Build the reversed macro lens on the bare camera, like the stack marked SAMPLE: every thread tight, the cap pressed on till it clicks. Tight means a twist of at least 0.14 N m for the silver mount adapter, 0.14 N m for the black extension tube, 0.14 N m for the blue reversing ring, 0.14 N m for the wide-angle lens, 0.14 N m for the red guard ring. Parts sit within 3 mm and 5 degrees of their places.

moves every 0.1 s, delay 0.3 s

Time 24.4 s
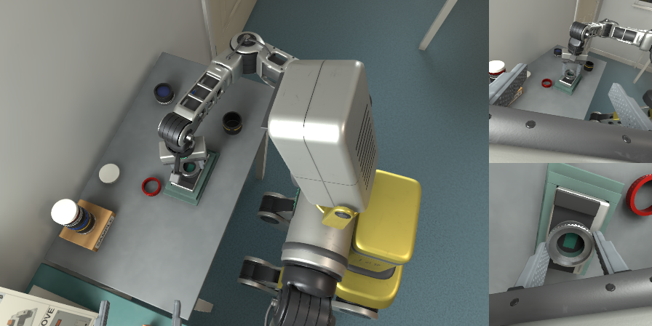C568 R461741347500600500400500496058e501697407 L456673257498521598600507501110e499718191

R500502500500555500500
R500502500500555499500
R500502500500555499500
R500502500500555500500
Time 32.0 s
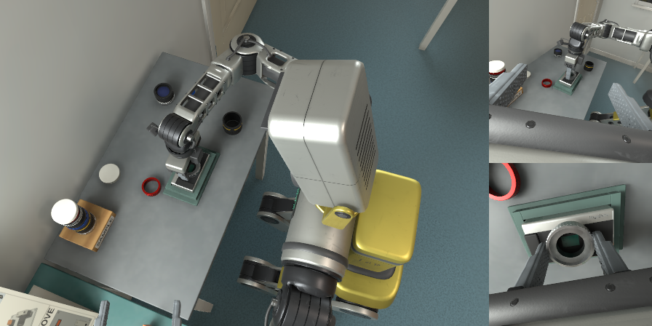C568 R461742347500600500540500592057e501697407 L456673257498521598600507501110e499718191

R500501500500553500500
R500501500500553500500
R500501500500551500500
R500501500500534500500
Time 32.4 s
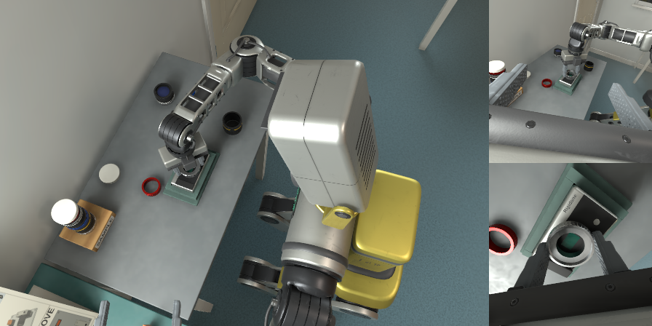C568 R461742347500600500594500535057e501699406 L456673257498521598600507501110e499718191

R500501500500514500500
hold
hold
R500501500500499500514
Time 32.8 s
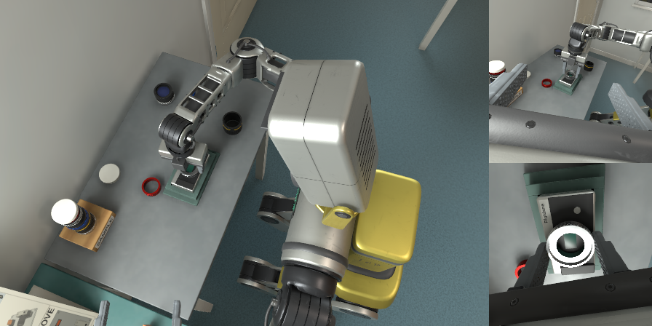C568 R461742347500600500597500477057e501700406 L456673257498521598600507501110e499718191

R500501500500499500510
hold
hold
R500500500500498500500
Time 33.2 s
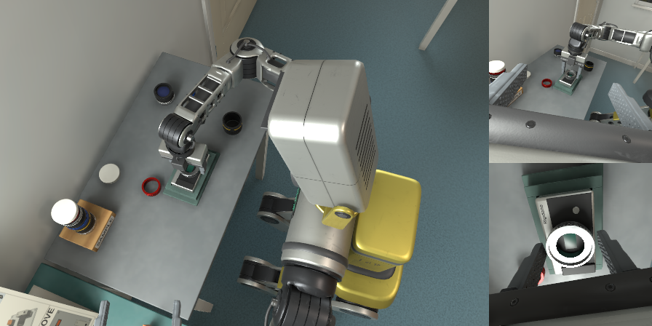C568 R461742347500600500596500474069e501700406 L456673257498521598600507501110e499718191

R500500500500482500500
R500500500500462500500
R500499500500451500500
R500500500500449500500
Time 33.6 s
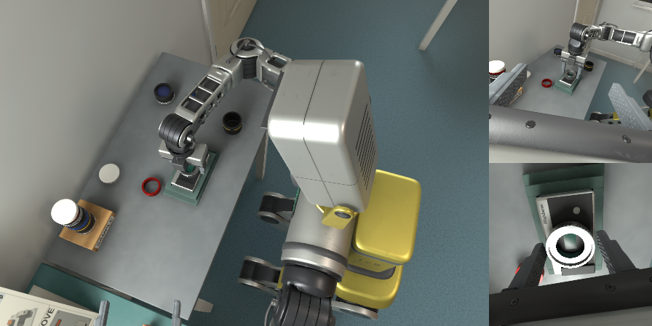C568 R461742347500600500598500479067e501701406 L456673257498521598600507501110e499718191

R500500500500448500500
R500500500500448500500
R500500500500449500500
R500500500500449500500
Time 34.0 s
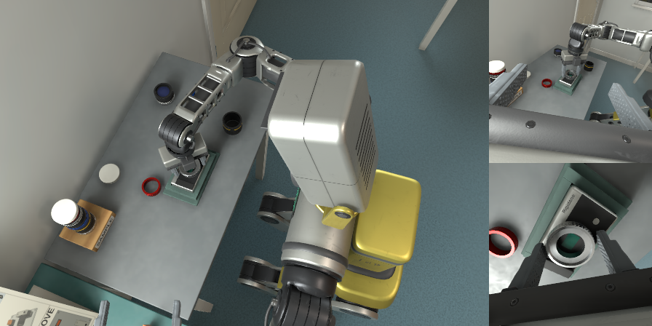C568 R461742347500600500587500550067e501699406 L456673257498521598600507501110e499718191

R500500500500448500500
R500500500500448500500
R500500501500449500500
R500500501499449500500
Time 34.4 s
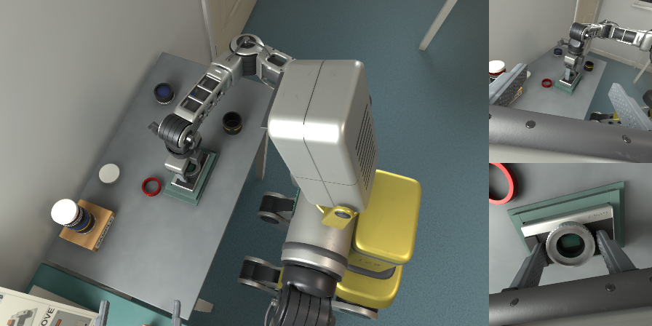C568 R461742347500600500535500594067e501698406 L456673257498521598600507501110e499718191

R500500500499448500500
R500500500500448500500
R500500500500448500500
R500500499500449500500
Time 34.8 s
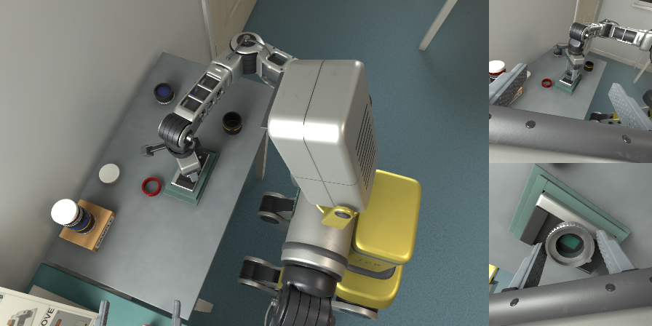C568 R461742347500600500459500591067e501697407 L456673257498521598600507501110e499718191

R500501500500449500500
R500501500500448500500
R500500500500448500500
R500500500500449500500
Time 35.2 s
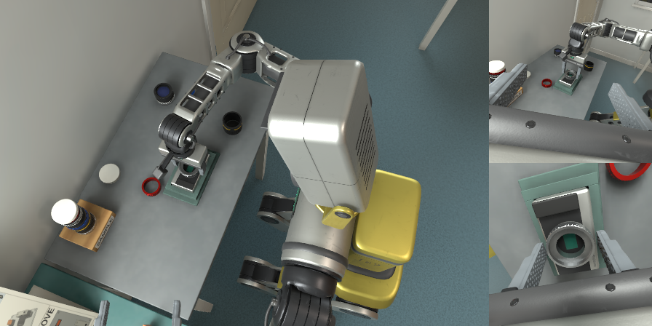C568 R461742347500600500403500525067e501696407 L456673257498521598600507501110e499718191

R500500500500449500500
R500500500499450500500
R500500499499465500500
R501500496499485500493
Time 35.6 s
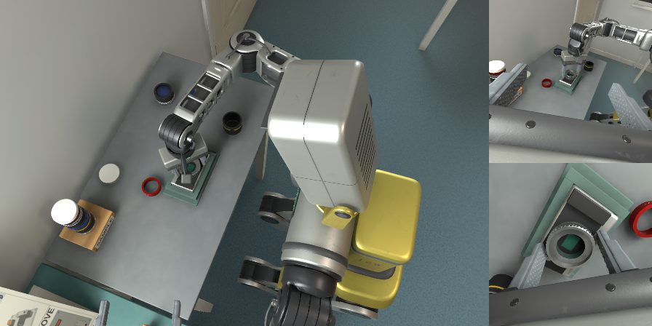C568 R461742347500600500414500449067e501695407 L456673257498521598600507501110e499718191

hold
R501500498500500499493
R501500499
R501500500500500500493
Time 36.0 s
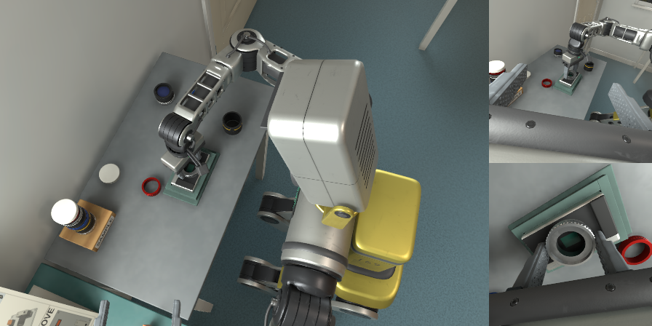C568 R461742347500600500441500419060e501694407 L456673257498521598600507501110e499718191

hold
R501500500500509500500
R501500500500530500504
R501500499500548500500
R501500499500554500500
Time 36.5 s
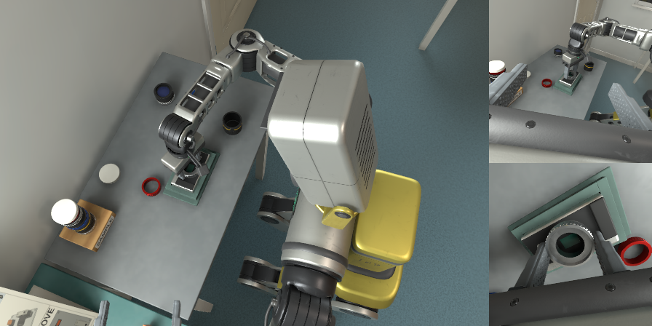C568 R461742347500600500440500420056e501694407 L456673257498521598600507501110e499718191

R500500499500555500500e499499499
R500500499500555500500
R500500499500555500500
R500500499500556500500
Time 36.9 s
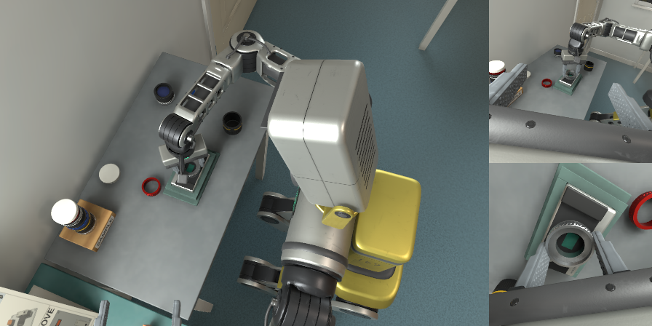C568 R461742347500600500403500477056e501695407 L456673257498521598600507501110e499718191

R499500499500556500500
R499500500500555500500
R499500500500555500500
R499500500500555500500
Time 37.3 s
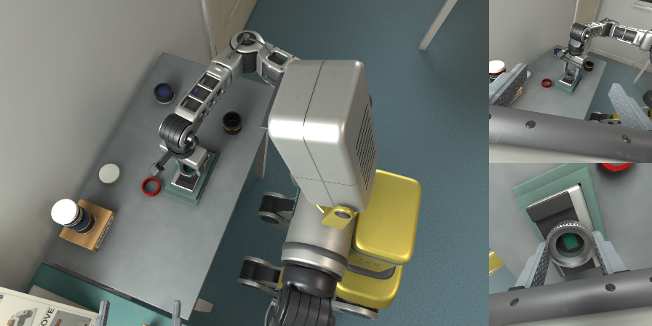C568 R462742347500600500418500557056e501695407 L456673257498521598600507501110e499718191

R499500500500555500500
R499500500500555500500
R499500500500555500500
R499500501500555500500
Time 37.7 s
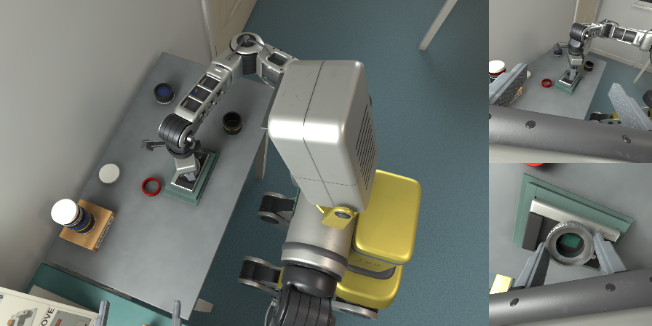C568 R461742347500600500487500599056e501697407 L456673257498521598600507501110e499718191

R500500501500554500500
R499500501500555501500
R499500501500553500500
R499500501500543500500
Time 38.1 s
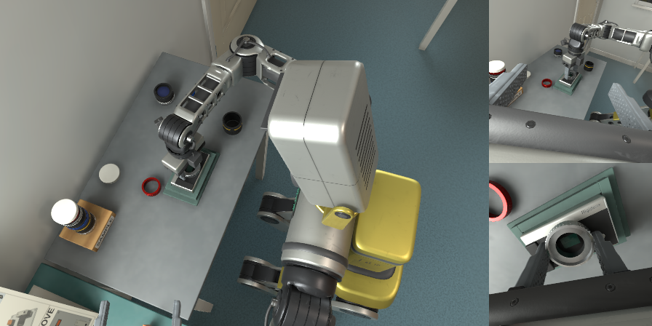C568 R462742347501600500563500578056e501698406 L456673257498521598600507501110e499718191

R500500501500534500500
R500500501500527500500
R500501501500521500504
R500501500500512500504
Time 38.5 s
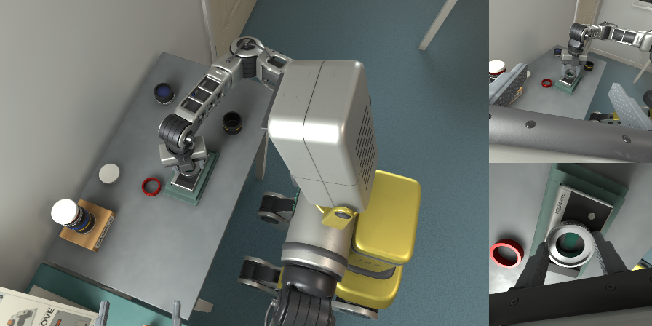C568 R461742347500600500599500517057e501700406 L456673257498521598600507501110e499718191

hold
R500500500500502500500
hold
hold
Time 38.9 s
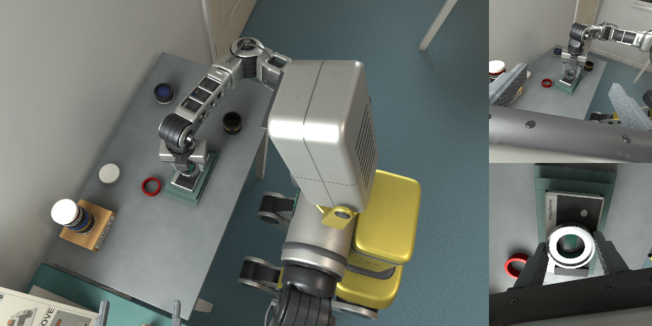C568 R461742347500600500600500495058e501700406 L456673257498521598600507501110e499718191

hold
R500500500500501500525
hold
hold
R500500500500501500500
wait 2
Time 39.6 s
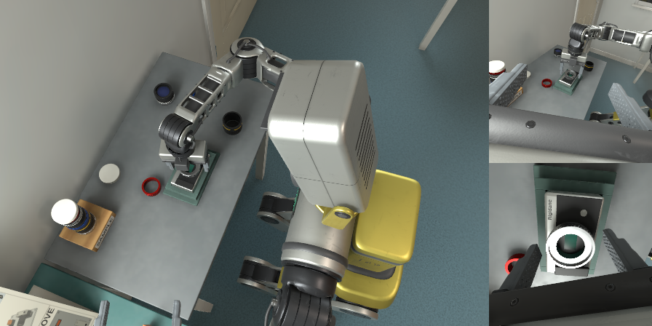C568 R461742347500600500600500494083e501700406 L456673257498521598600507501110e499718191

R502491502500491500500
R505482506500479500503e503479508
R512480516500469500500e512475518
R520483526500463500495e521483524
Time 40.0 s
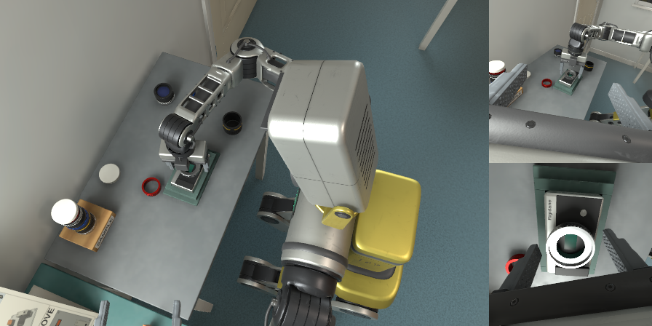C568 R461742347500600500600500495083e501700406 L456673257498521598600507501110e499718191

R524489531500459500500
R525494532500458500500
R525499533500459499500
R525502534500459499500
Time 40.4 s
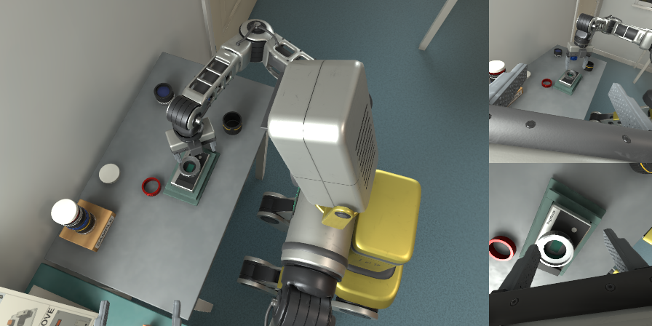C568 R468734356500600500590500543081e506692413 L456673257498521598600507501110e499718191

R526503533500459500500
R525503532500459500500
R522503529501463500500
R518503524501470500500
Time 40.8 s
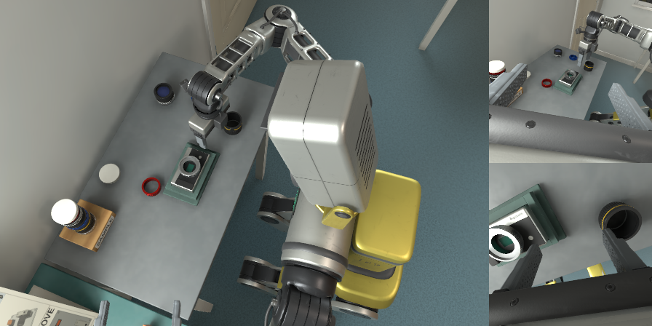C568 R479734371500600499547500588081e521692425 L456673257498521598600507501110e499718191

R513502517500478500500
R509501511500485499500
R504500506500492499500
R501500502500498500500
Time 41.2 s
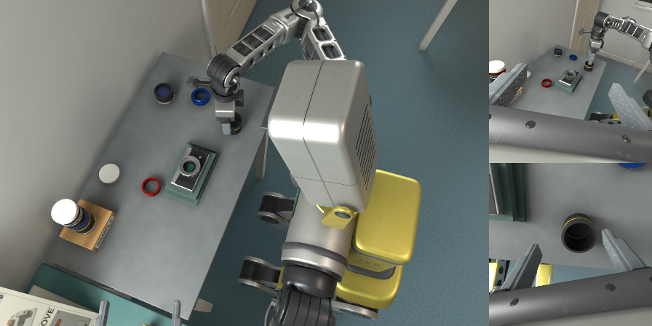C568 R488735382500600500498500600081e538693432 L456673257498521598600507501110e499718191

hold
hold
R500506500
R500512500
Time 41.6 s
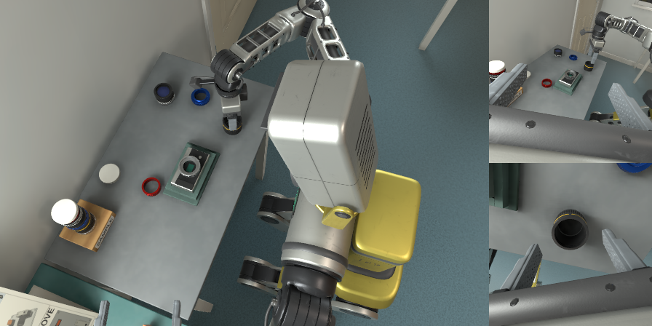C568 R490735385500600500488500599081e542693433 L456673257498521598600507501110e499718191

R501518500
R500522500
R500520500
R500516499
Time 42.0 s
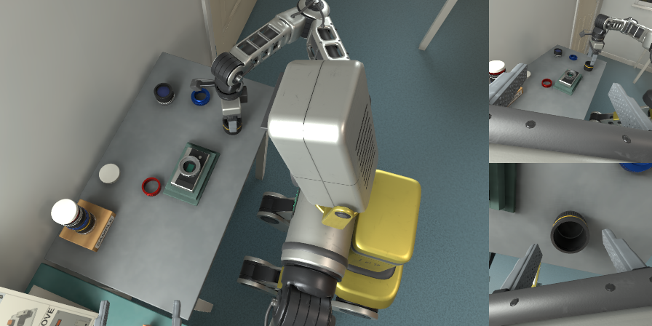C568 R490739385500600500488500599081e542693433 L456673257498521598600507501110e499718191

R500511500
R500506500
R500503500
hold
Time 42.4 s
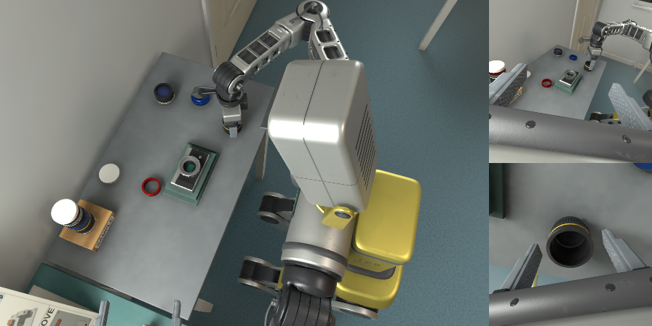C568 R490747384500600500488500599081e543696433 L456673257498521598600507501110e499718191

hold
R500499500500500500460
R500499500500500500460
R500500500500500500460
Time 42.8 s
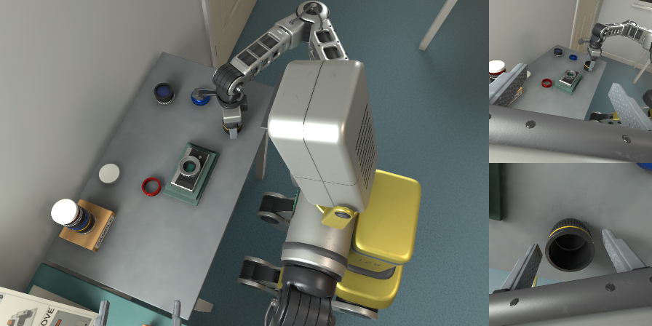C568 R490748385500600500488500599081e543697433 L456673257498521598600507501110e499718191

R500500500500500500490
R500500500500500500490
R500500500500500500490
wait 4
R499492499500490500500
R497484497500479500500
R492478492500470500500e486492498
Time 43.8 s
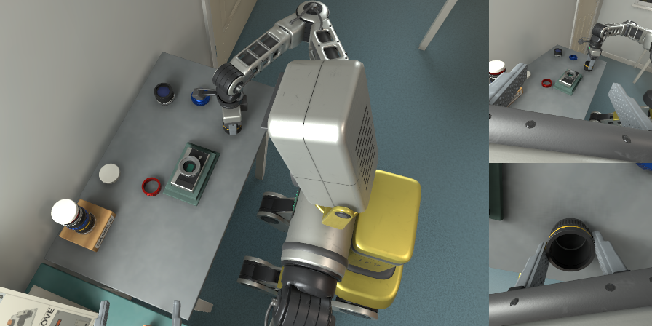C568 R490748384500600500488500599056e543697433 L456673257498521598600507501110e499718191

R488475487500463500500e476490494
R484477483500460500500e470492491
R481480481500460500500e468494489
R480483479500460500500
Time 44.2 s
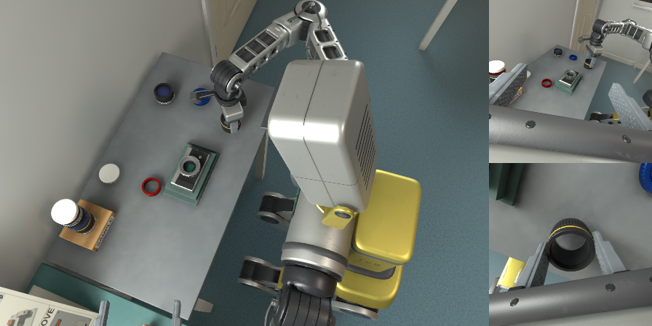C568 R488742383500600500460500592056e540695432 L456673257498521598600507501110e499718191

R480485478500459501500
R479487478500459501500
R478489477500460500500e471486484
R477491477500460500500e473484482
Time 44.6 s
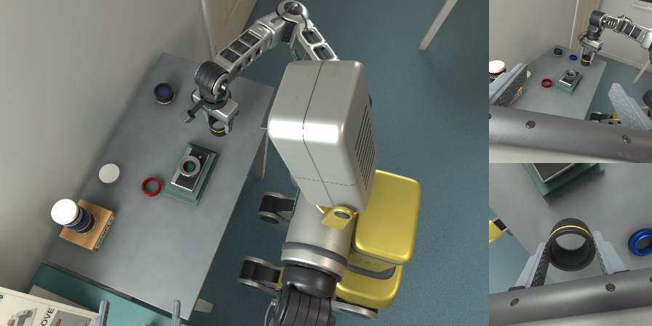C568 R481734376501600500419500559056e526692428 L456673257498521598600507501110e499718191

R478491477500459500500e474491481
R478492476499459500500e475494479
R478494477499460501500e478486479
R480495480500464501500e481487480
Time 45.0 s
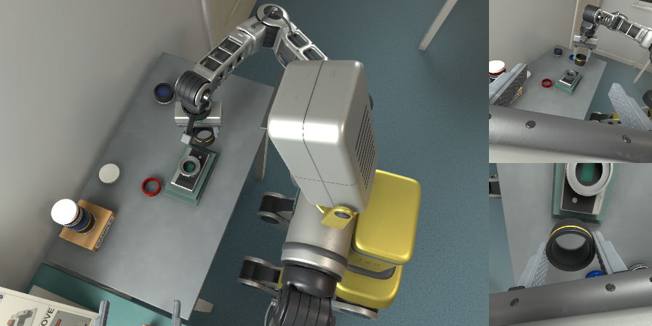C568 R471728364500600500400500492056e514687420 L456673257498521598600507501110e499718191

R483496483500470501500e484492482
R488499487500478500500e488498486
R492499491500486500500
R496499496500493500500
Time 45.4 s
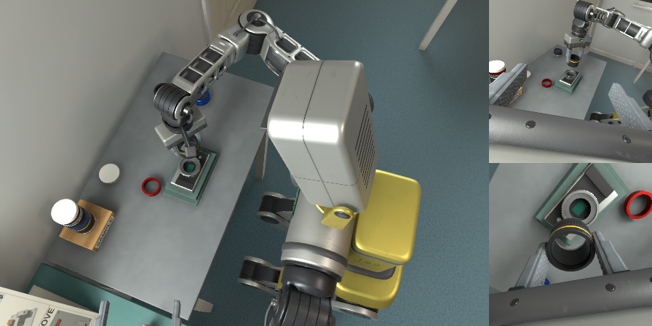C568 R462725355500600500418500442056e504683411 L456673257498521598600507501110e499718191

hold
hold
R504503497
R507506494
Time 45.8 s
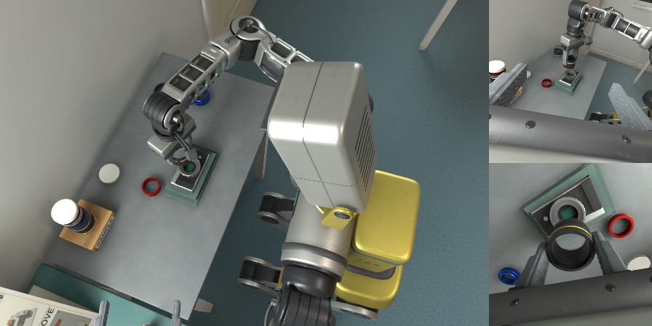C568 R457725350500600500439501421056e500682406 L456673257498521598600507501110e499718191

R509509493
R509511494
R506512496
R502512498
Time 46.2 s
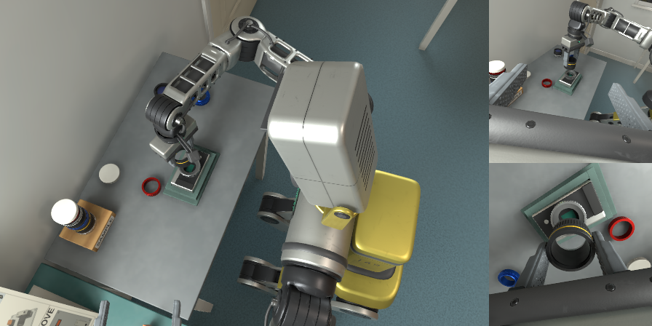C568 R459726349500600500439501421056e500683406 L456673257498521598600507501110e499718191

R500509500
R500507500
R500506500
R500504500500501501500
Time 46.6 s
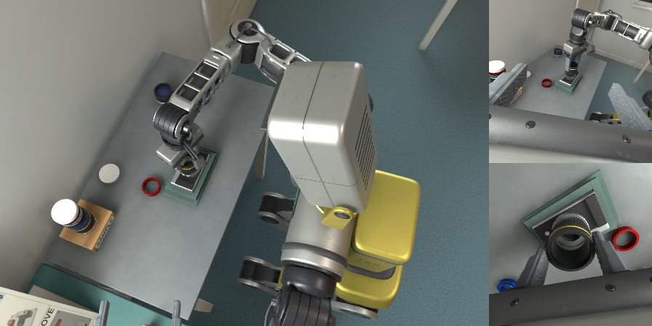C568 R461731347500600500439501421056e500686407 L456673257498521598600507501110e499718191

R500503500500507500500
R500503500500515500500
R500503500500531500500
R500503500499547500500
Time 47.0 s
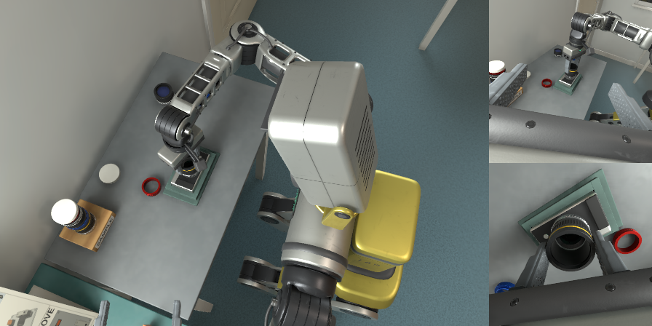C568 R461733347500600500439500421056e500687407 L456673257498521598600507501110e499718191

R500503500500554500500
R500503500500555500500
R500503500500555500500
R500503500500555500500
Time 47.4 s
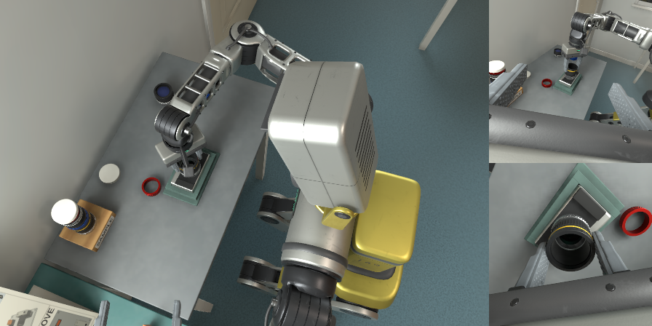C568 R461733347500600500415500447056e500687407 L456673257498521598600507501110e499718191

R500503500500555500500
R500503500500555500500
R500503500500555500500
R500503500500555500500
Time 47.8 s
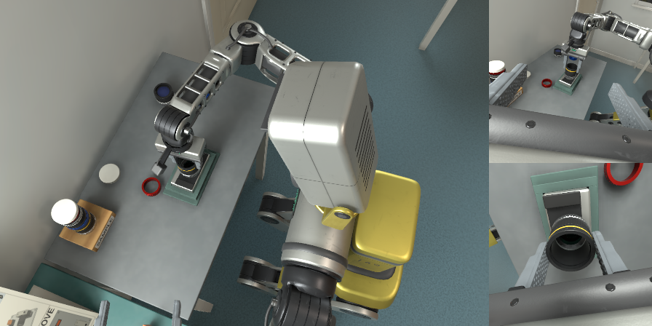C568 R461733347500600500407500536056e500687407 L456673257498521598600507501110e499718191

R500503500500555500500
R501503500500555500500
R501503500500555500500e501496501
R501503500500555500500
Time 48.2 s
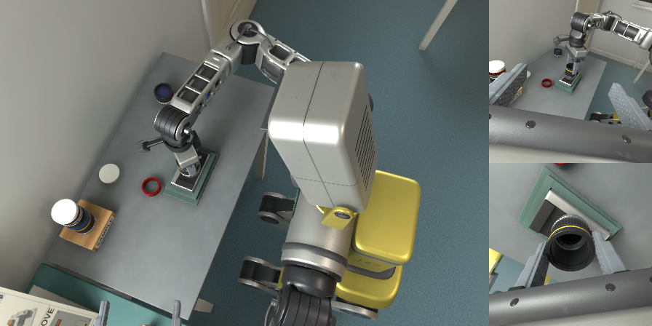C568 R461733347500600500464500593056e500686407 L456673257498521598600507501110e499718191

R501503500500556500500
R500503500500555500500
R500503500500555500500
R500503500500555500500
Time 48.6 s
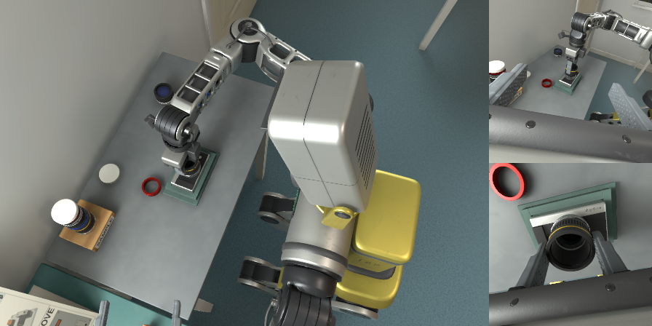C568 R461733347500600500545500590056e501685407 L456673257498521598600507501110e499718191

R500503500500555500500
R500503500500552500500
R500503500500532500500
R500503500500511500500
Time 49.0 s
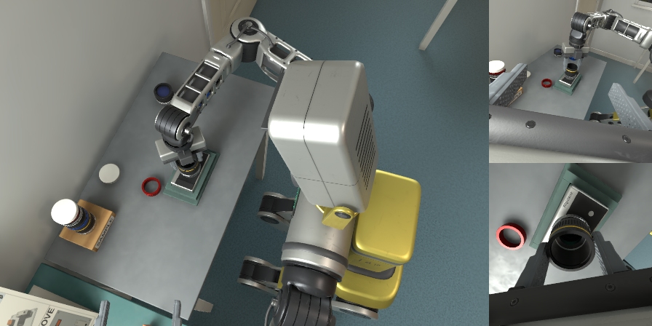C568 R461733347500600500596500527056e501685407 L456673257498521598600507501110e499718191

hold
hold
R500500500
hold
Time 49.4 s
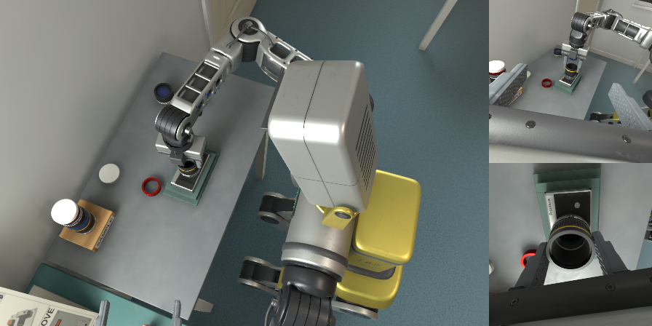C568 R461733347500600500598500479056e501684407 L456673257498521598600507501110e499718191

hold
hold
R500500500500500500515
R500500500500500500510
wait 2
R500500500500499500500
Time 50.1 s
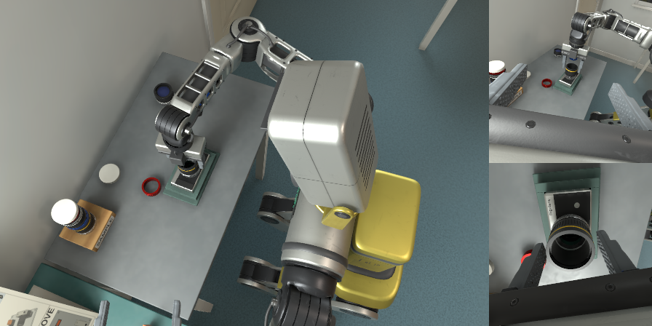C568 R461733347500600500598500479068e501684407 L456673257498521598600507501110e499718191

R500501500500483500500
R500503500500461500500
R500503500500450500500
R500501500500448500500
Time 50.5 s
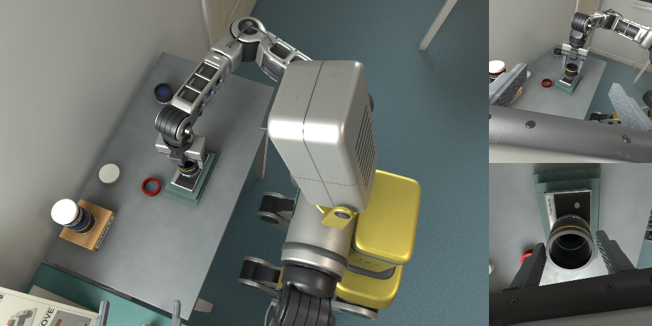C568 R461733347500600500598500483066e501684407 L456673257498521598600507501110e499718191

R500500500500448500500
R500500500500448500500
R500500500500447500500
R500500500500447500500
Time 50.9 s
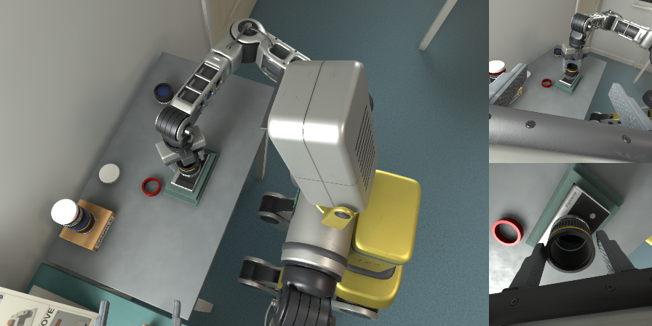C568 R461734347500600500584500554066e501686407 L456673257498521598600507501110e499718191

R500500500500448500500
R500499500500448500500
R500499500500448501500
R500500500500448501500
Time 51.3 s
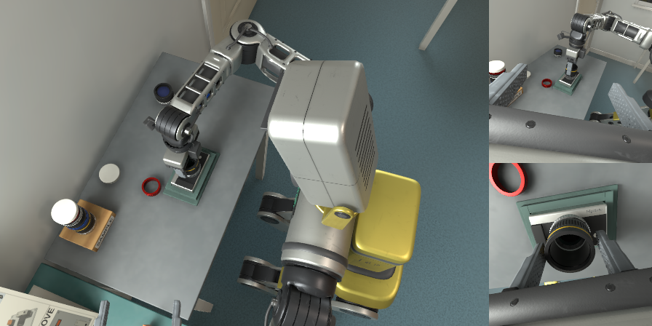C568 R461734347500600500520500598066e500687407 L456673257498521598600507501110e499718191

R500500500500448500500
R500500500500447500500
R500500500500447500500
R500500500500448500500
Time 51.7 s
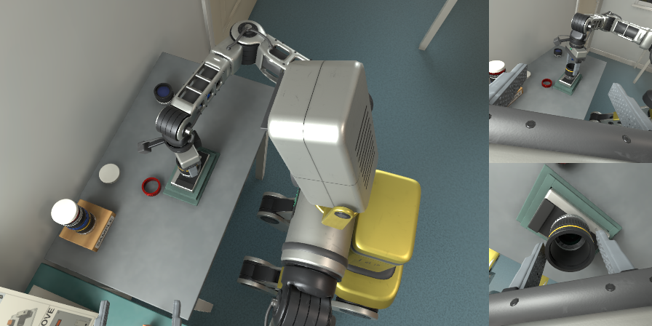C568 R461734347500600500444500583066e500687407 L456673257498521598600507501110e499718191

R500500500500448500500e501497501
R500500500500448500500
R500500500500448500500
R500500500500447500500
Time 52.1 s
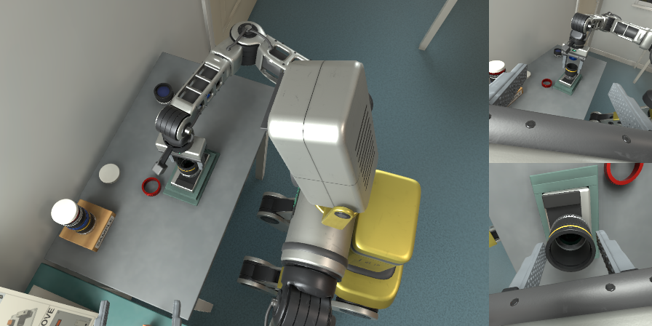C568 R461734347500600500401500517066e500688407 L456673257498521598600507501110e499718191

R500500500500447500500
R500500500500449500500
R500500500501466500500
R500500500501487500500
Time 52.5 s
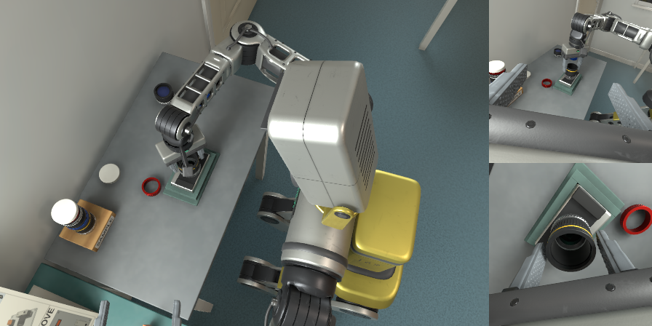C568 R461734347500600500420500441066e500687407 L456673257498521598600507501110e499718191

hold
R500500500500500500460
R500500500500500500460
R500500500500500500460
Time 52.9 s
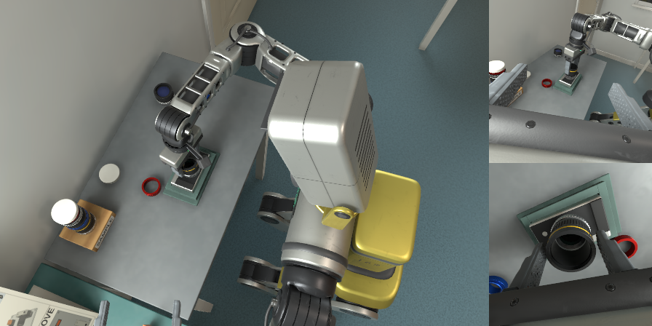C568 R461734347500600500450500414066e500688407 L456673257498521598600507501110e499718191

R500500500499500500490
R500500500499502500490
R500500500500519500490
R500500500500539500500
